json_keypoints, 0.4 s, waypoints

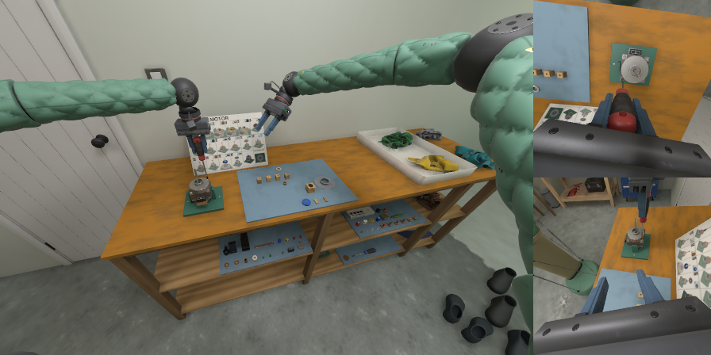R 819 75 1162, -46 55 -70, 77 64 0, 50. L 744 318 1104, 0 0 -100, -20 98 0, 33. Camera 151 10 1461, 77 6 -63, 7 -100 0
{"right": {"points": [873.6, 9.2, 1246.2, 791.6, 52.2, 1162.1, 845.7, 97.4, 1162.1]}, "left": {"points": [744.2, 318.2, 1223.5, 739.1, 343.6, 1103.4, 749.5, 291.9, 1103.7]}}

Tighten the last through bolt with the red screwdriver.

{"right": {"points": [873.0, 8.9, 1245.7, 791.2, 52.2, 1161.6, 845.4, 97.2, 1161.6]}, "left": {"points": [744.7, 317.9, 1223.6, 727.5, 326.7, 1103.6, 761.7, 309.2, 1103.6]}}
